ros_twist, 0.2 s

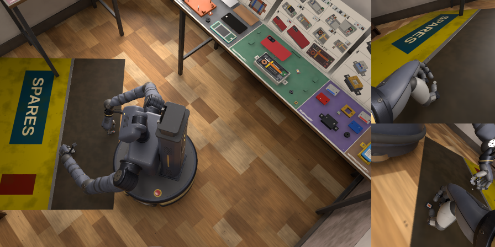R 403 -186 19, -14 1 -99, 6 100 0, 13, tips 18 27 106, 17 67 108, 7 43 74, -10 40 66, -22 39 59. L 627 33 17, -10 -39 -91, -97 26 0, 7, tips 18 -31 106, 18 -64 108, 6 -43 74, -10 -40 66, -21 -39 60. Base. Camera -280 521 2164, 8 -39 -92, -96 -29 4

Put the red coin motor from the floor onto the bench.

right_twist: {linear: {x: 0.000, y: 0.016, z: -0.043}, angular: {x: -0.02, y: -0.03, z: -0.24}}
right_gripper: {position: 0.013}
right_thumb: {thumb_x: 0.000, thumb_y: 0.000, thumb_z: 0.000}
right_index: {index_x: 0.000, index_y: 0.000, index_z: 0.000}
right_middle: {middle_x: 0.000, middle_y: 0.000, middle_z: 0.000}
right_ring: {ring_x: 0.000, ring_y: 0.000, ring_z: 0.000}
right_little: {little_x: 0.000, little_y: 0.000, little_z: 0.000}
left_twist: {linear: {x: 0.000, y: 0.000, z: 0.000}, angular: {x: 0.00, y: 0.00, z: 0.00}}
left_gripper: {position: 0.007}
left_thumb: {thumb_x: 0.000, thumb_y: 0.000, thumb_z: 0.000}
left_index: {index_x: 0.000, index_y: 0.000, index_z: 0.000}
left_middle: {middle_x: 0.000, middle_y: 0.000, middle_z: 0.000}
left_ring: {ring_x: 0.000, ring_y: 0.000, ring_z: 0.000}
left_little: {little_x: 0.000, little_y: 0.000, little_z: 0.000}
cmd_vel: {linear: {x: 0.000, y: 0.000}, angular: {z: 0.00}}
